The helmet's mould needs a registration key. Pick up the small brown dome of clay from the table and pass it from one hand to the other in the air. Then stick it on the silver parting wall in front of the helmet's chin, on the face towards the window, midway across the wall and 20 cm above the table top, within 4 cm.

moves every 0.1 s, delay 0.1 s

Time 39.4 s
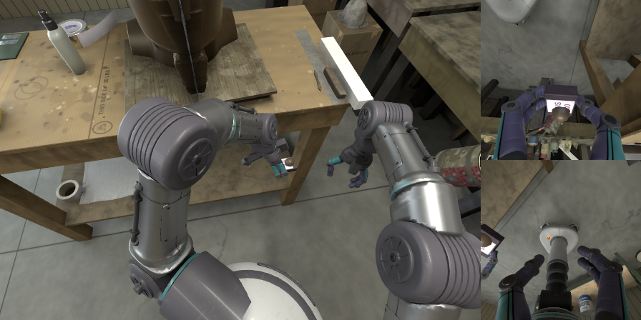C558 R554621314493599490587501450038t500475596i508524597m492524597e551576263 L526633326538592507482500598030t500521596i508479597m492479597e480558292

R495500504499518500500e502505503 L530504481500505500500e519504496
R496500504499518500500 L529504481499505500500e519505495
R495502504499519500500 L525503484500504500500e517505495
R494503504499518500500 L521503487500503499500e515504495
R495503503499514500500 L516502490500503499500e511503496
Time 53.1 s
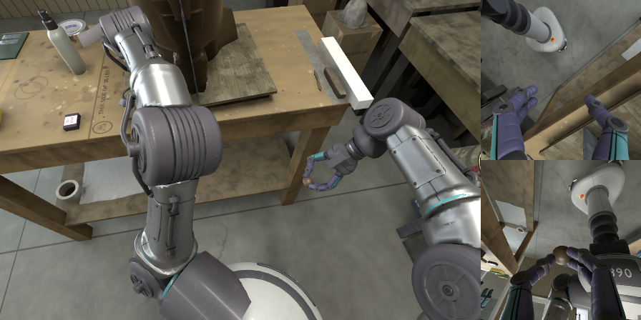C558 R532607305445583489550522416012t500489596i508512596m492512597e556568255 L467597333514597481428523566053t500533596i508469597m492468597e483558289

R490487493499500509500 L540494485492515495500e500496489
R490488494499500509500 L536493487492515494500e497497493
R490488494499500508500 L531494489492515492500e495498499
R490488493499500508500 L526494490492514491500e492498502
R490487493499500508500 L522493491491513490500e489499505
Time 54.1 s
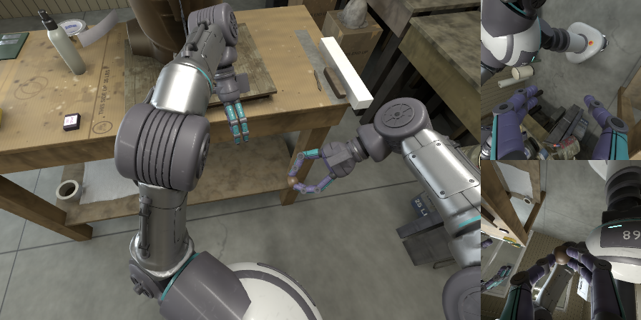C558 R522594299424564486542532415012t500489596i508512596m492512596e560566250 L499590321521580444481559578053t500533596i508469597m492468597e475557292

R498497499500500502500 L522494492491513490500e483507521
L522494492491513490500e487510523
Rt500509496i500493498m500490495 L522494492492513490500e491514525
L522494491492512490500e495517525
R500500499 L522494490491512490500e501517522
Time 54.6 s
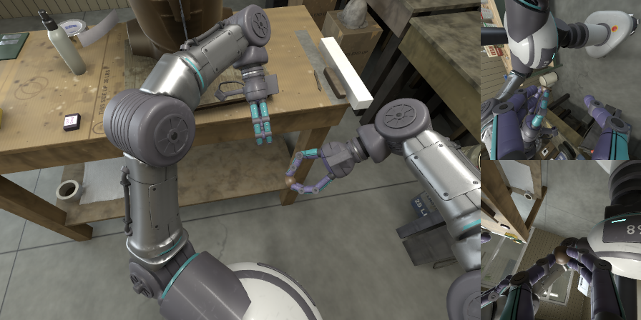C558 R521594299423562486541533415011t500489596i508512596m492512596e560566249 L511587316518566427512572568053t500533596i508469597m492468597e469564304

L521496488491512490500e506516519
L517501485494509493500e502510511
L510506484497505496500
L504505490
R500500500 L501501496
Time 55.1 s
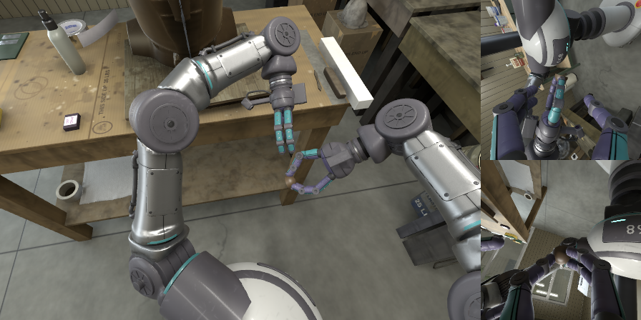C558 R521594299423562486541533415011t500489596i508511596m492511596e560565249 L519587309513556418531576557053t500533596i508469597m492468597e470568309

hold
L500500500
hold
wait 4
L501502496499500501500t500498500i500502500m500502500
L502505491499500503500t500495500i500504500m500505500
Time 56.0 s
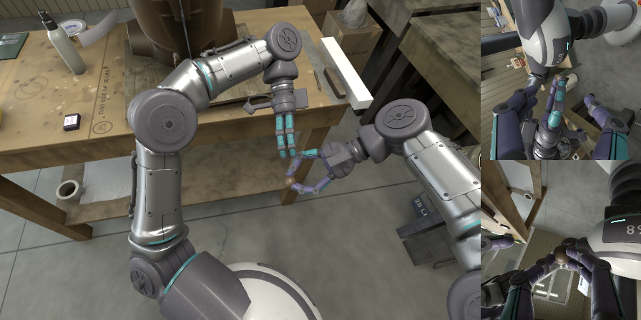C558 R521594299423562486541533415011t500489596i508511596m492511596e560565249 L519587309513555418531577557053t500533596i508469597m492468597e470568309

Rt500510496m500491497 L503509487499500504500i500505500m500505500
L503511485499499504500i500505500m500505500
L502510486499499503500t500498500i500505500m500505500
L501508488t500498500i500505500m500505500
L501505491t500496500i500505500m500505500
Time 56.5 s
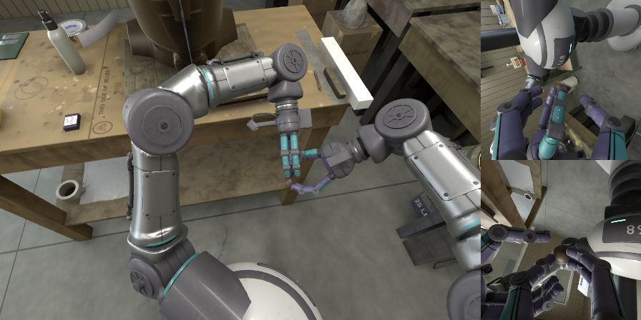C558 R521594299423562486541533415011t500489596i508511596m492511596e560565249 L520593301510554417526580555040t500527596i508476597m492476597e469566307

L501503493t500495500i500504500m500504500
Lt500495500
Lt500497499i500502500m500502500
L500500500t500493498i500506499m500506499
Lt500497500i500503500m500503500
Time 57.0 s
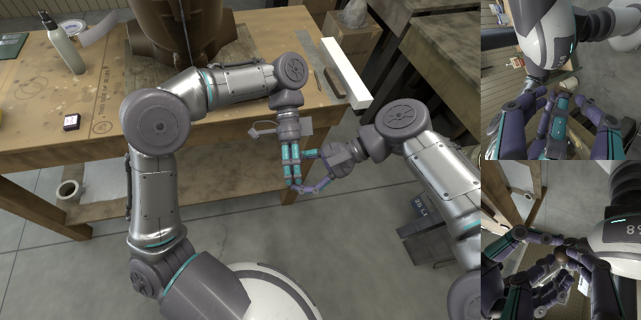C558 R521594299423562486541533415011t500489596i508511596m492511596e560565249 L521594299511554417526579555029t500521596i508481597m492481596e468566307

Lt500496500i500505500m500504500
Lt500496501i500504501m500504501
Li500504500m500504500
Lt500496500i500505500m500505500
Lt500495500i500505500m500505500
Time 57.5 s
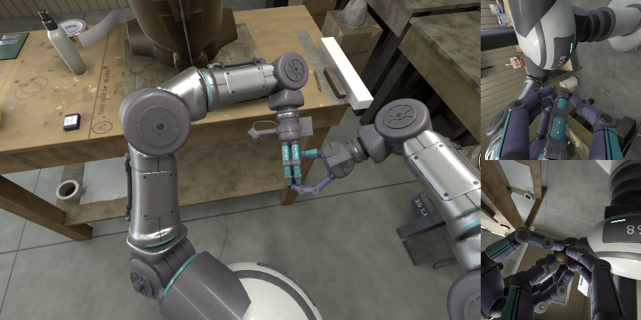C558 R521594299423562486541533415011t500489596i508511596m492511596e560565249 L521594299511554417526579555017t500515596i508487597m492486597e468566307

Lt500495500i500505500m500505500
Lt500501500i500500499m500505500
Lt500501499i500500499m500505500
Lm500505500
Lm500505500
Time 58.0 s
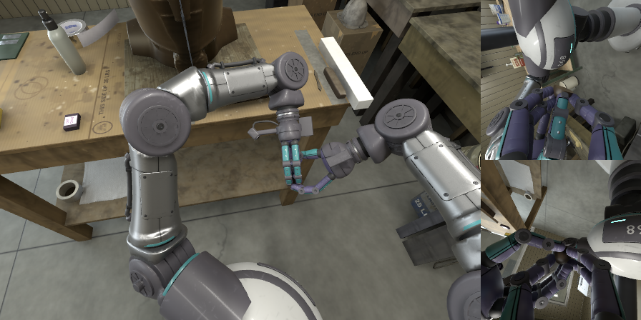C558 R521594299423562486541533415011t500489596i508512596m492511596e560565249 L521594299511554417526579555013t500515596i508487597m492493597e468566307

Lm500505500
Lt500496499i500503499m500502499
Lt500495499i500504499m500502498
hold
hold
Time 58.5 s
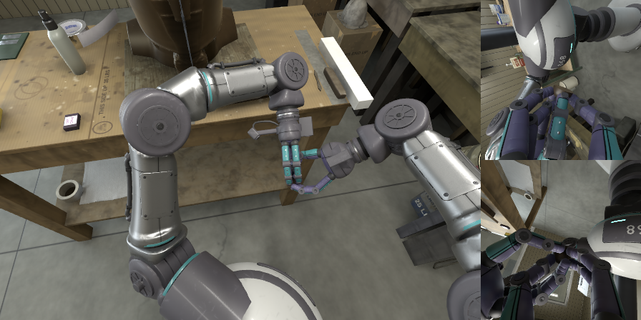C558 R521594299423562486541533415011t500489596i508511596m492511596e560565249 L521594299511554417526579555009t500513595i508487597m492498595e468566307

Li500504499
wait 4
Rt500505498i500496498m500495498
Rt500501500i500499500m500499500
Rt500499500i500501500m500501500
hold
Rt500499500i500501500m500501500
Ri500502500m500501500
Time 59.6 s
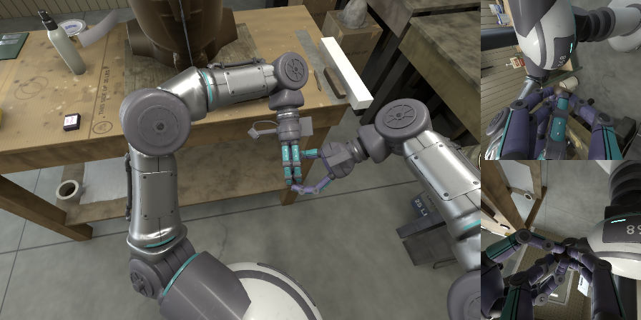C558 R521594299423562486541533415014t500487596i508513597m492513596e560565249 L521594299511554417526579555009t500513596i508487597m492498595e468566307

Rt500496500i500505500m500505500 Li500505499
Rt500494500i500506500m500506500
Rt500494500 Lt500496499
Lm500501500
hold
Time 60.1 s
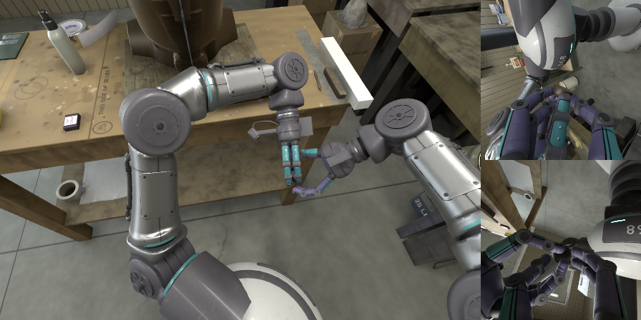C558 R521594299423562486541533415026t500481596i508518597m492518596e560565249 L521594299511554417526579555009t500513596i508487597m492498595e468566307

Li500506498
R503497500t500497500i500503500m500503500
R510492501
R518486502i500503500m500503500 L499500501499499499500
R526481501 L495500504498496497500
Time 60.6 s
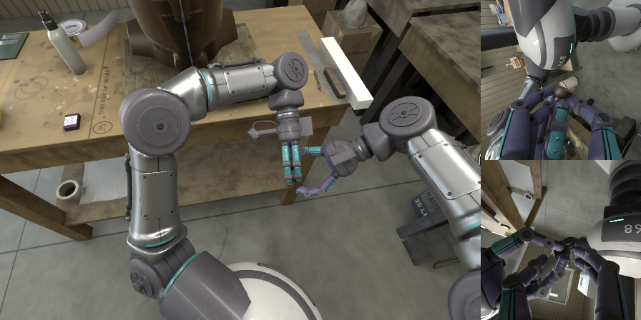C558 R524591299423562486541533415032t500478596i508521597m492521596e561566250 L521594299511554417526579555008t500512596i508487597m492499595e468566307

R531481497 L491500507497492494500
R533484491 L487500509495489491500
R530488487 L485500511494487489500
R522493486 L485500512494486489500
R514497489 L485501512494486490500
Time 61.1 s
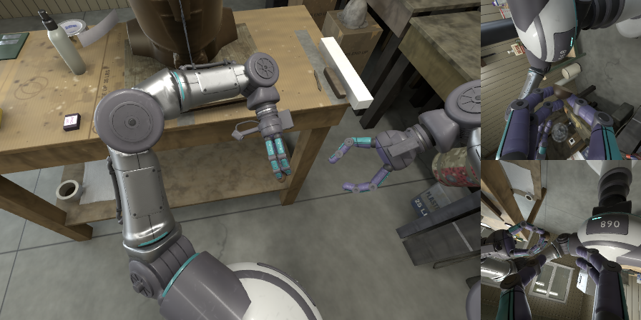C558 R540583295423562486541533415033t500477596i508522597m492522596e567567246 L515594304534544417528580553008t500512596i508487597m492499595e453569309

L485501511495486490500
L485500511495486489500
R500500500500500499500 L485500512494487489500
L485500512494487490500
L485500511495486490500e468529498
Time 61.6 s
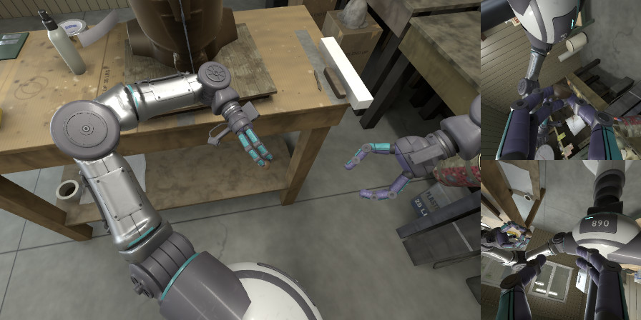C558 R542583293423562486542533415033t500477596i508522597m492522596e568566245 L508594311561525425530580552008t500512596i508487597m492499595e436578309

L485501511495486489500e466540500
R499499500 L485501511494487489500e469550501
L485501511494487490500e474558500
L485500511494486490500
L486500512494486489500
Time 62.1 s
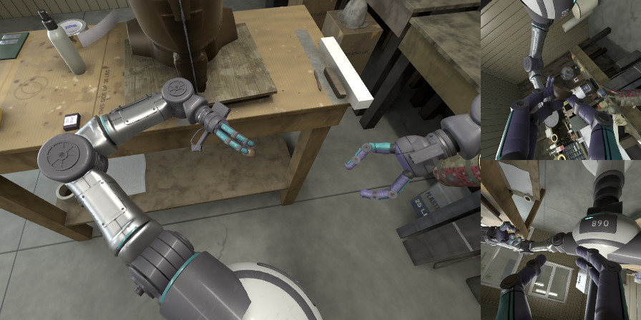C558 R542583293423562486542532415033t500477596i508522597m492522596e568566245 L500594317581504442532580551008t500512596i508487597m492499595e421606308

L486500512494486489500e493552491
L485501511494486489500e495544487
L485501511494486489500e494532484
L486501511494486490500
L486500511494486490500
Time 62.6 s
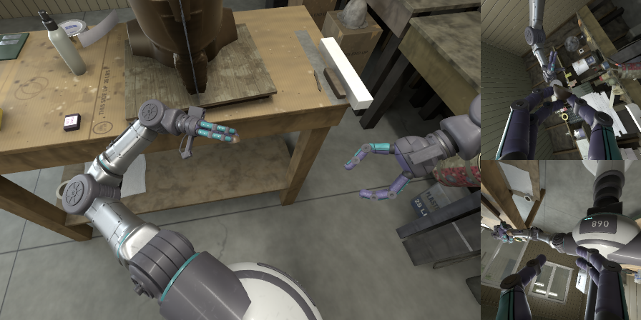C558 R542583293423562486542533415033t500477596i508522597m492522596e568566245 L492594324592481466535579551008t500512596i508487597m492499595e418627301

L486500511495486489500
L486501511495487489500
L486500511494486490500
L487498512494485491500
L487497513494485492500
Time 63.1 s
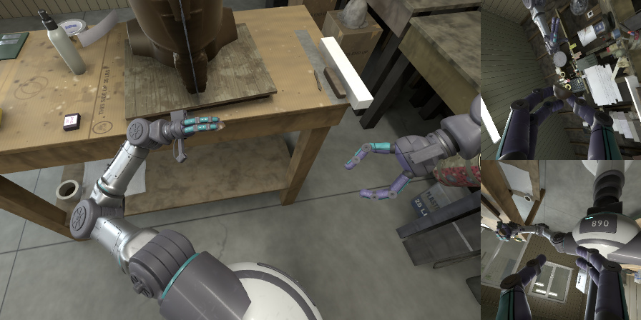C558 R542583293423562486542532415033t500477596i508522597m492522596e568566245 L484594331592461494536577552008t500512596i508487597m492499595e418639293

L487496515494485492500
L488495515494484493500
L488495516493484494500
L488495516493484494500
L488494516494484494500
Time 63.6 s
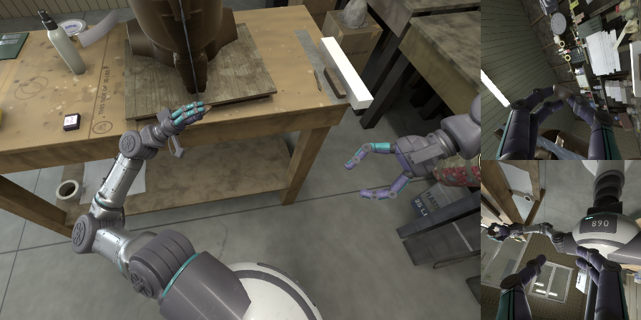C558 R542583293423562486542533415033t500477596i508522597m492522596e568566245 L478591339583451525531579553008t500512596i508487597m492499595e417642288

L488494516494484494500
L488494516493484494500
L488495516493484494500
L489494516494484494500
L489494516494484494500
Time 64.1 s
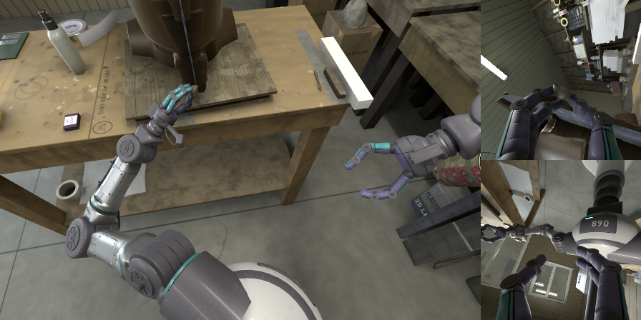C558 R542583293423562486542533415033t500477596i508522597m492522596e568566245 L471588349565447554524582551008t500512596i508487597m492499595e415639287

L489494516493484494500
L488494516493484493500
L488494516493483493500
L489494517493483494500
L490494518494484494500
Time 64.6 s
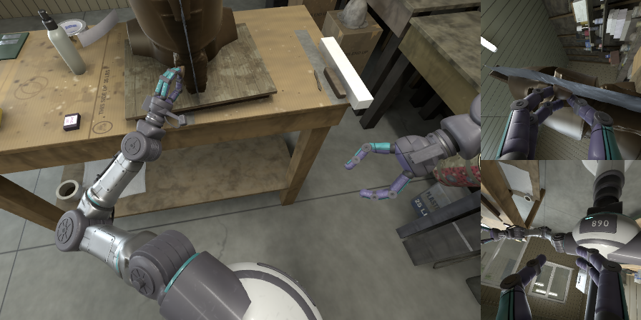C558 R542583293423562486542533415033t500477596i508522597m492522596e568566245 L464585358539449577519586547008t500512596i508488597m492499595e413632290

L491494518494485495500
L495495518495487495500
L500497517496491496500
L505498516498495498500
L507499512
